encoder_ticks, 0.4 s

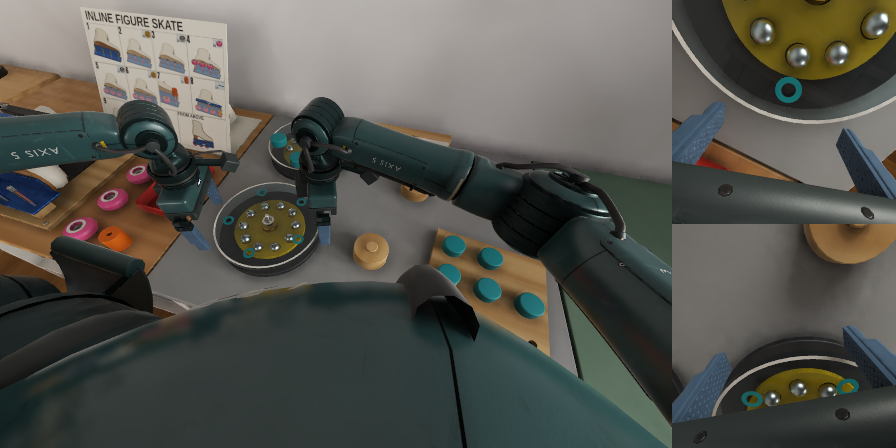R joints 73 -10 -83 75 -110 94 152, 398 142 48, 1 1 -100, -93 -36 -1, 106. L joints 112 87 -127 128 -98 78 152, 315 359 50, 0 0 -100, -94 -35 0, 106. Torso joints 348. Base. Head 17 54. Camera 99 22 465, 56 17 -81, 30 -96 0
2876,1934,1107,2897,801,3121,3772,106,3324,3043,609,3508,931,2938,3778,106,348,0,0,2048,2244,2667

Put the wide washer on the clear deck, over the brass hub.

2912,1931,1137,2910,830,3158,3781,106,3358,3058,663,3522,982,3011,3772,106,348,0,0,2048,2243,2667
